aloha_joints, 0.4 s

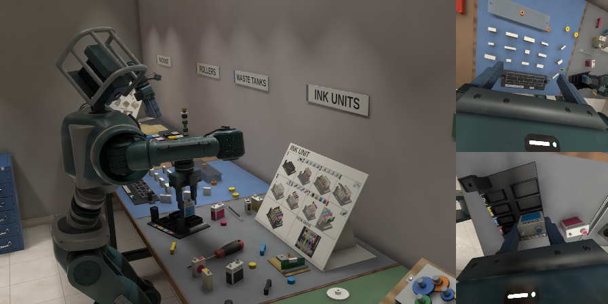R joints 96 29 -104 132 -94 79 -7, 284 -73 74, 0 -1 -100, 94 34 0, 49. L joints -1 85 47 121 109 -111 35, 316 387 318, 32 -16 -93, -3 -99 16, 110. Torso joints 367. Base. Camera -214 -1623 703, 38 89 -27, 91 -40 -4
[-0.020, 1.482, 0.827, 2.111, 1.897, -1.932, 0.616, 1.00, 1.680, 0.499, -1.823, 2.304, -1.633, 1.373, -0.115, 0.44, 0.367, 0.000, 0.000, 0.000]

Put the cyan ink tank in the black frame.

[-0.019, 1.483, 0.827, 2.110, 1.897, -1.932, 0.616, 1.00, 1.638, 0.493, -1.861, 2.293, -1.700, 1.351, -0.108, 0.34, 0.368, 0.000, 0.000, 0.000]
